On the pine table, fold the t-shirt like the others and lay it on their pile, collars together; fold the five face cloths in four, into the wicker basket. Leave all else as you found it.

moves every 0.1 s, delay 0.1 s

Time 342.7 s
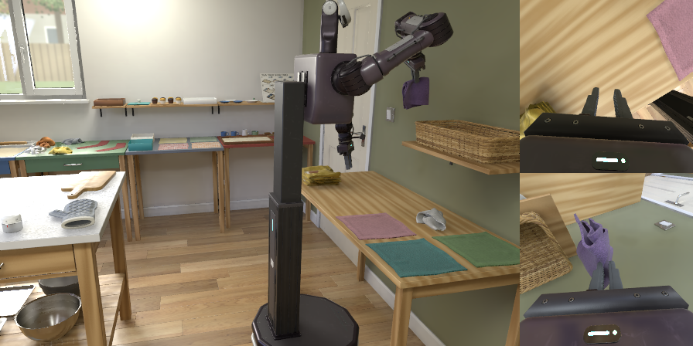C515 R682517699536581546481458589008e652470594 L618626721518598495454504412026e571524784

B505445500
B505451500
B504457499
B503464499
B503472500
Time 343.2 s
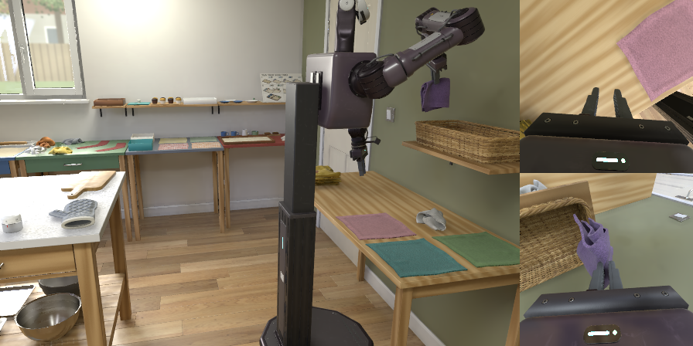C515 R692517671536581546481458589008e661470566 L627626693518598495454504412026e580524756

B502481500
B501489500
hold
hold
hold
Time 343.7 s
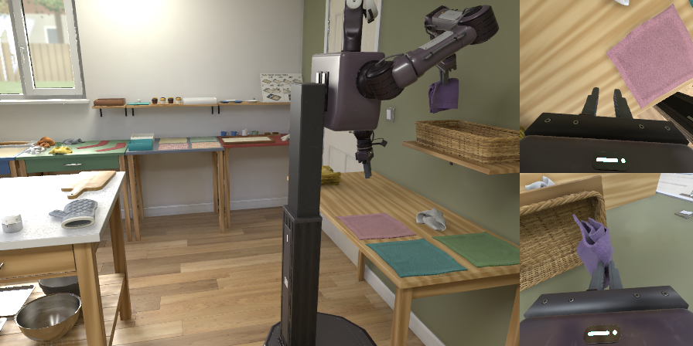C515 R695517661536581546481458589008e664470557 L630626684518598495453504412026e583524747

hold
hold
hold
hold
hold
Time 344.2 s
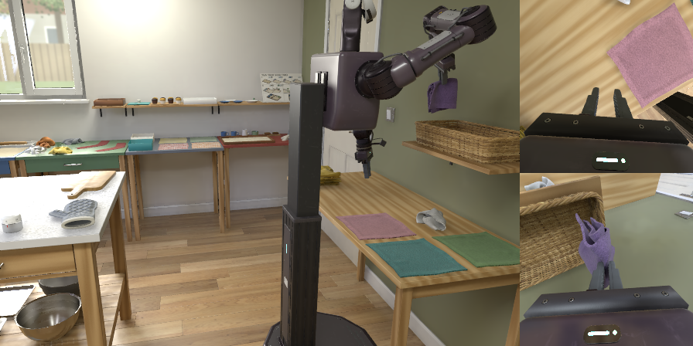C515 R694517662536581546481458589008e664470557 L630626685518598495453504412026e583524747

hold
R498499500
hold
hold
hold
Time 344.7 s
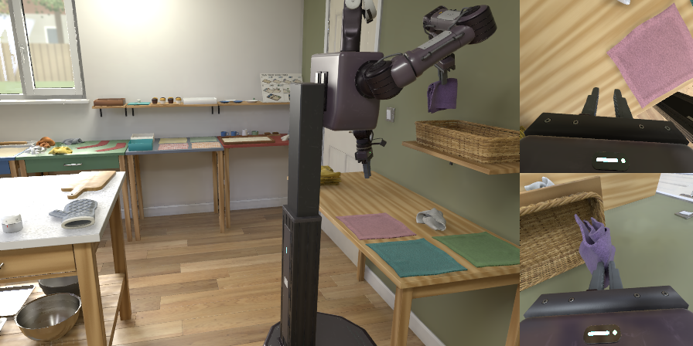C515 R694517663536581546481458589008e664470557 L630626685518598495454504412026e583524747

hold
hold
hold
hold
hold
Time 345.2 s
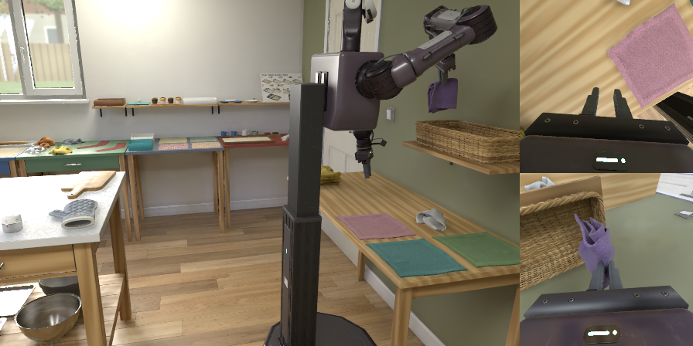C515 R694517662536581546481458589008e664470557 L630626684518598495453504412026e583524747

hold
R503503500500499501500
R508507503500499502500
R514512506500499503500
R518517508500498505500
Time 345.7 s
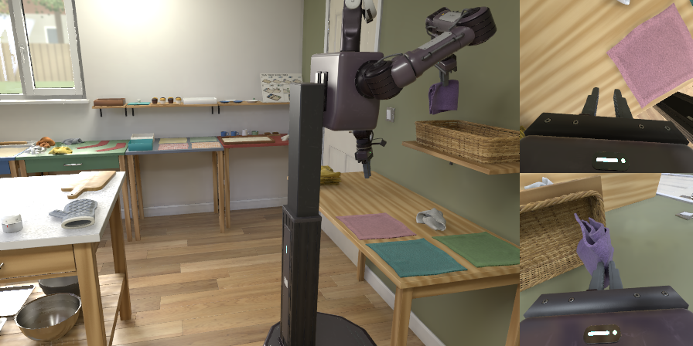C515 R697519664534582546481458589008e664471559 L630626684518598495454504412026e583524747

R516523508500497506500
R513525506500497505500
R509526504500498504500
R505527503500498503500
R503530501500498503500
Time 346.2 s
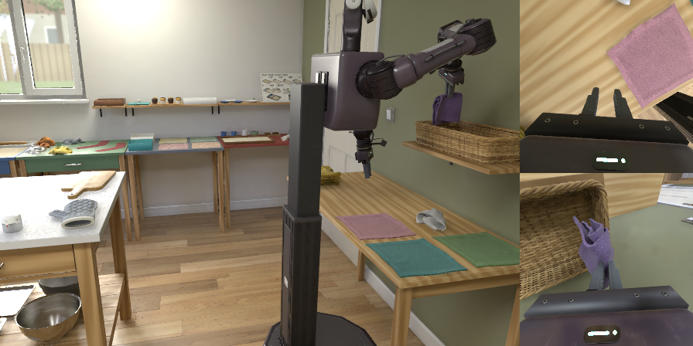C515 R705533668524586546481457589008e669478564 L630626685518598495453504412026e583524747

R502531501500499503500
R502531500500499503500
R501529500500499503500
R500523499500499502500
R499515499
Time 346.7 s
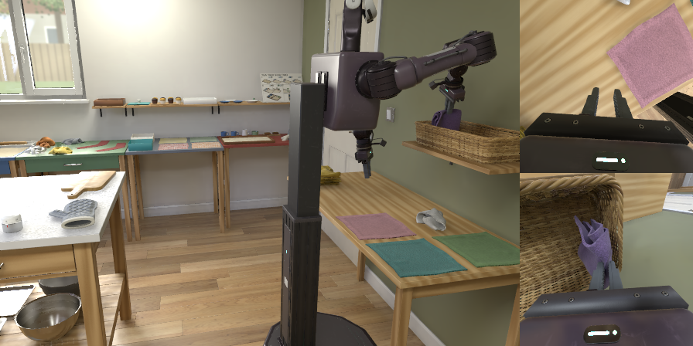C515 R707550669518587545481458589008e672487566 L630626685518598495454504412026e583524747

R498507498
hold
hold
hold
R499499499500500501500
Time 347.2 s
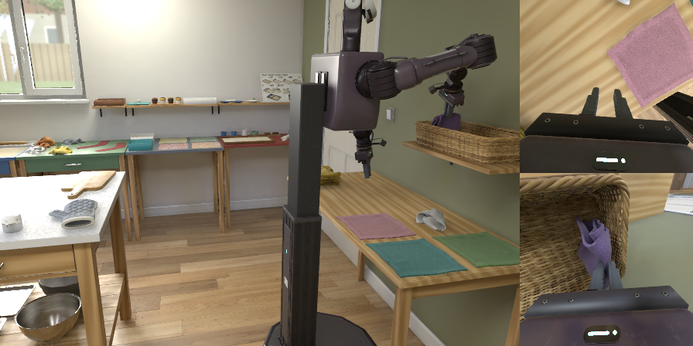C515 R706553669517587546481458589008e673489566 L630626684518598495453504412026e583524747

hold
hold
R499499498
Re499497502
hold
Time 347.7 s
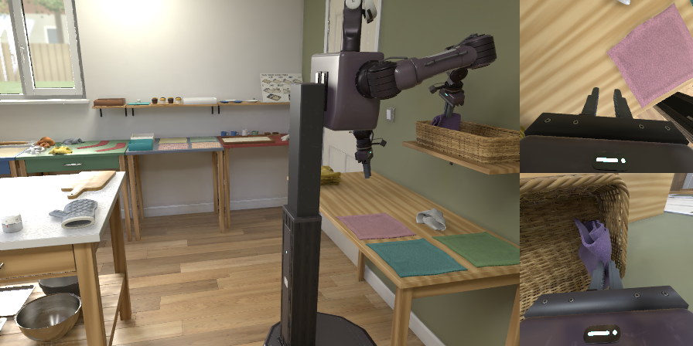C515 R707553670517588545481458589008e673489566 L630626685518598495454504412026e583524747

hold
hold
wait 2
R501502498501500500500
R503505497
R504508494502500500500
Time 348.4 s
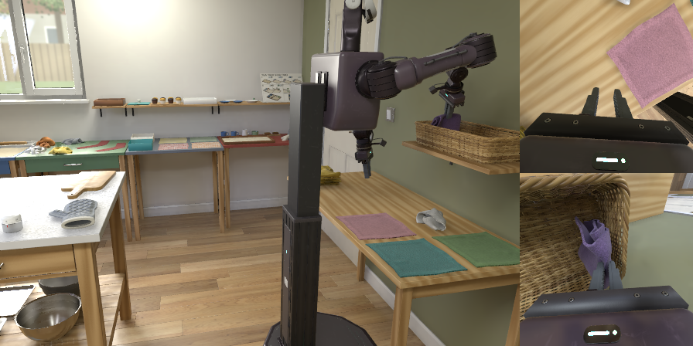C515 R707554669517587546481457588008e673488566 L630626685518598495453504412026e583524747

R505509492
R505508488503500501500
R505506485503500501500
R504505482503500500500
R503504481504500500500
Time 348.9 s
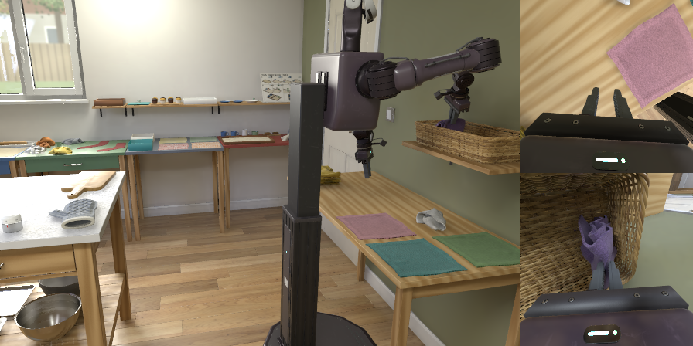C515 R710558664516586549482454587008e674492560 L630626684518598495453504412026e583524747

R503505480504500501500
R503506482503500501500
R503506482503500501500
R503506483503500501500
R502506484503500501500
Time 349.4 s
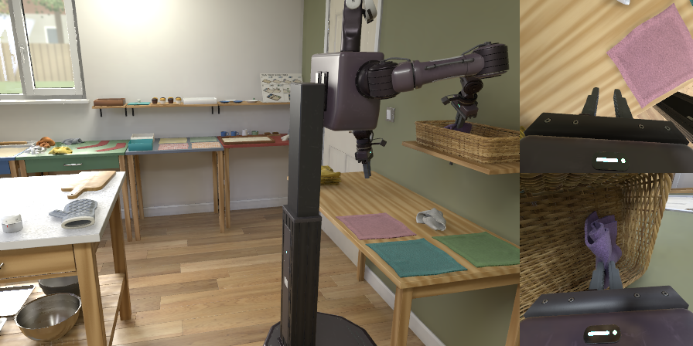C515 R713562654515583554482449584008e673496549 L630626684518598495453504412026e583524747

R501506485503500500500
R501504488503500500500
R500503491
R499501495
hold
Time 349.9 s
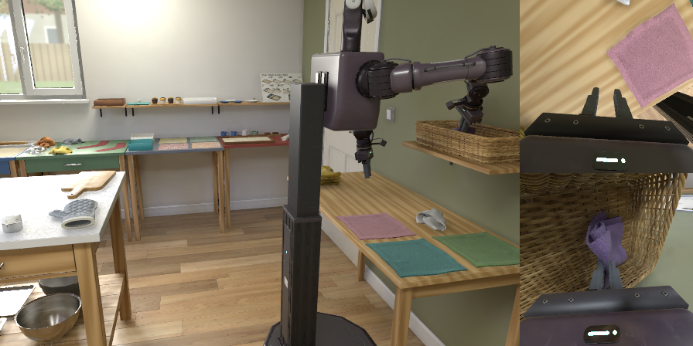C515 R714565648515581557483446582008e672500541 L630626684518598495454504412026e583523747

R499499500
hold
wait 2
R499499499501500500500
R499498499
hold
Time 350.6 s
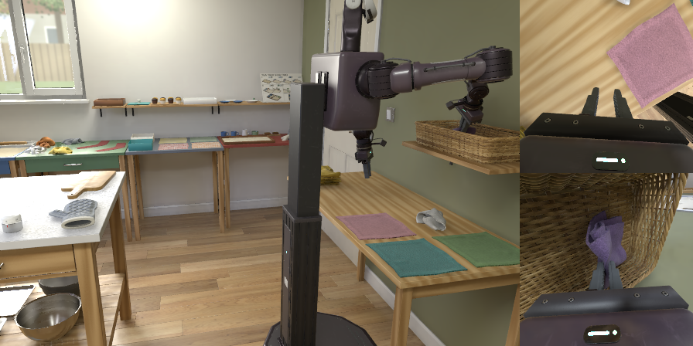C515 R714565649515581557483446582008e672500541 L630626684518598495453504412026e583524747

hold
hold
hold
R500503494502500500500
R501506490503500501500
R501510486504500501500
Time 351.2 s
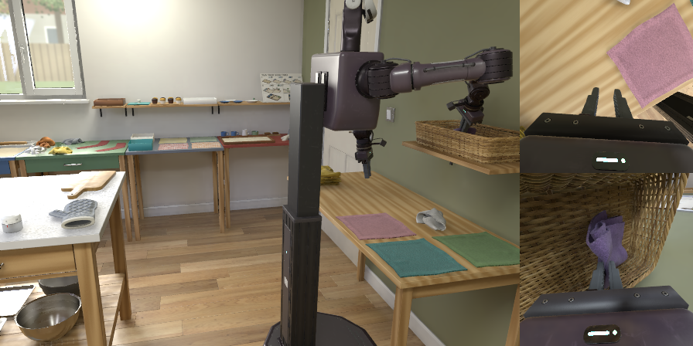C515 R714566647514580558483444581008e671500540 L630626685518598495453504412026e583523747

R502512484505500501500
R502515484507500501500
R501515487508500501500
R500514490507500502500
R500510493505500501500
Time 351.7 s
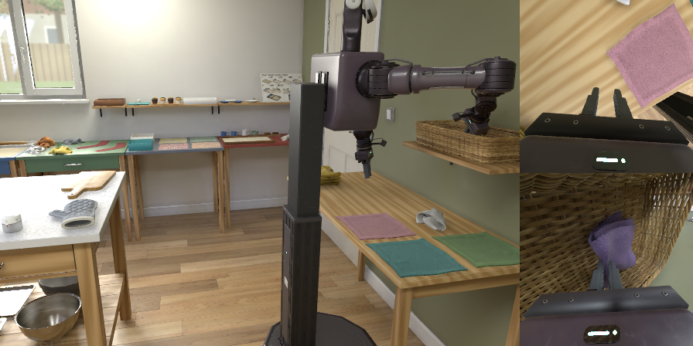C515 R715573640513574566484436575008e668507531 L630626684518598495453504412026e583524747

R500505496503500500500
hold
R499500500
Re502495503
hold
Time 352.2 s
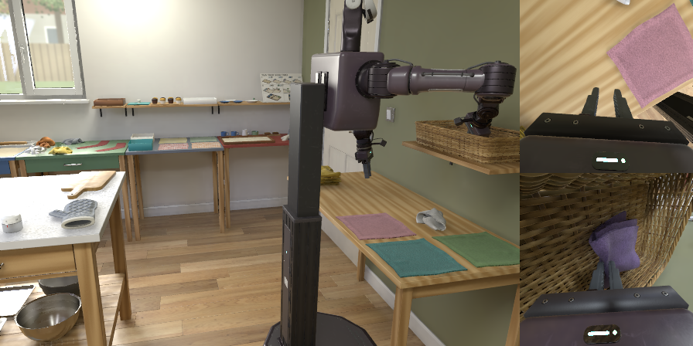C515 R716576639512571569484433572008e667510528 L630626684518598495454504412026e583524747

hold
hold
hold
R499499499500500500520
hold
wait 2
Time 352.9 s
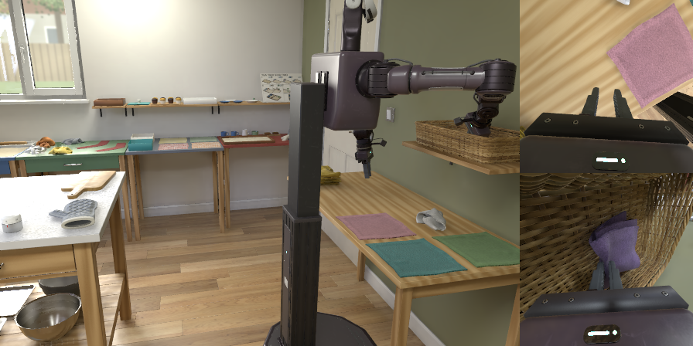C515 R716576639512572569484433573017e667509529 L630626684518598495453504412026e583523747

hold
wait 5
R498499500
hold
R499499500
hold
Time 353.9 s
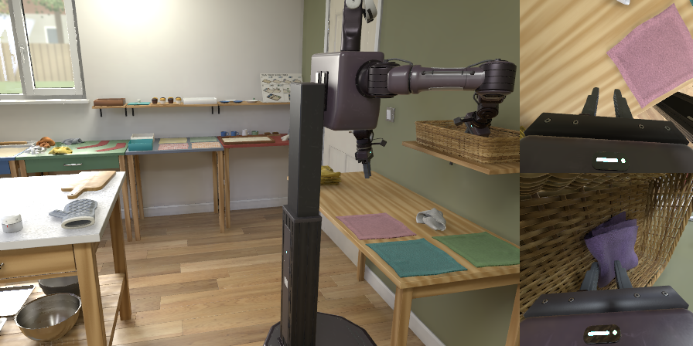C515 R716575640512572569484433573028e667509529 L630626684518598495454504412026e583523747

hold
R498498495
R498496490
R498492484
R498489481
R497486485499500500500
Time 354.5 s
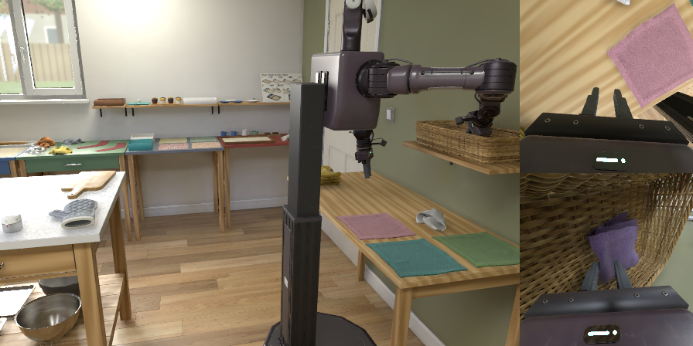C515 R716574636512572569484433573028e666508526 L630626684518598495453504412026e583523747

R497484490498500499500
R497482495496501498500
R497481496494501498500
R496478498494501498500
R497476497495501497500
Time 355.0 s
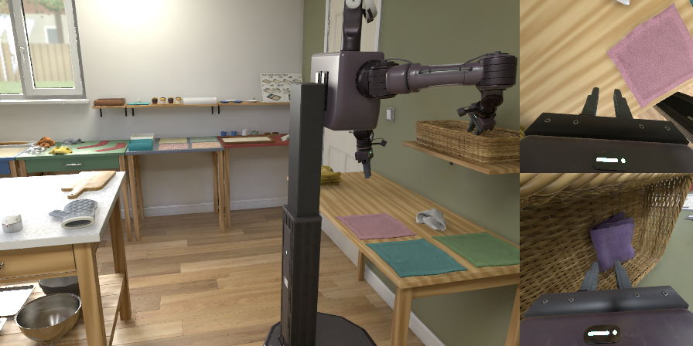C515 R715565631515575564483438576028e663503523 L630626684518598495454504412026e583523747

R498476497495501497500
R498477497495501498500
R498481498496501498500
R499487499497501499500
R499493500
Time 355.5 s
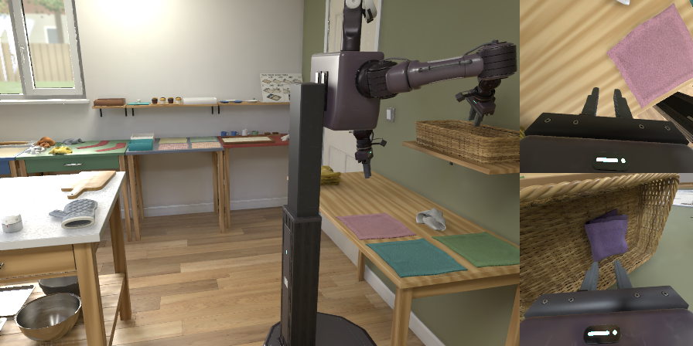C515 R714553630519580557483446582028e663496524 L630626684518598495453504412026e583523747

hold
R499499499
hold
hold
hold
R490496498499501501514 L498500500500498500516
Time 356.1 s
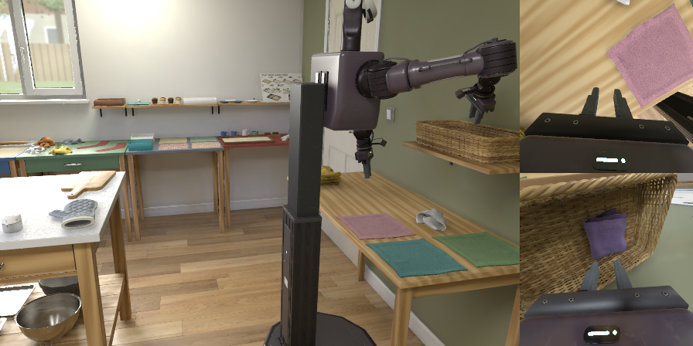C515 R714552630520581556483447583028e664495525 L630626684518598495453504412026e583523747

R480493497497503502500 L498500500499495501500
R467489496495506504500 L498499499498492501500
R457487495494508506500e496485502 L497499499498489501500
R453487494493509507500 L497499499497488501500
R452489494492510508500 L497499499497487502500
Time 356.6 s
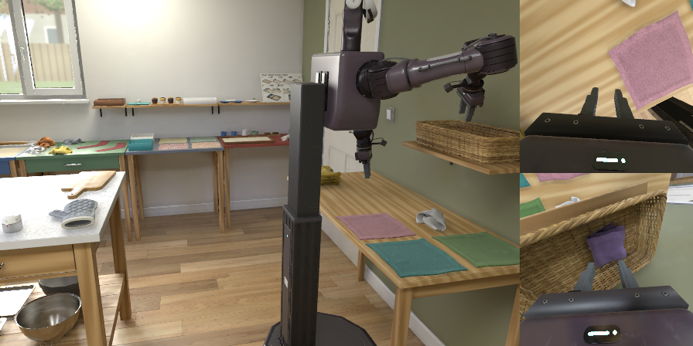C515 R701547628519585549493451587042e662491524 L630626684517598495464501407036e583524747

R456493495492510509500 L497500499497486502500
R461497496492510508500e500480514 L498500499497486502500
R466500497494512507500e498478513 L498500498497485502500
R469503498496513506500e500486511 L497501497497484502500
R471509499497513505500e502491511 L497503496497483502500
